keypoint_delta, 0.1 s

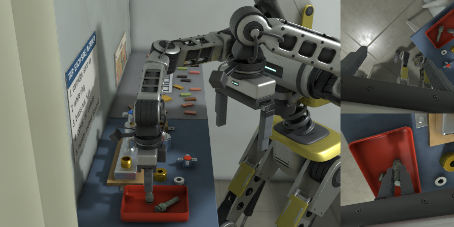R -54 668 962, 0 100 0, 2 0 100, 11. L 139 411 773, 0 100 0, -56 0 83, 110. Base. Camera 728, 0 43 90, 100 0 0

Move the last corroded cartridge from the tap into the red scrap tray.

R500502500499500477501500523 L500500500 B500500500
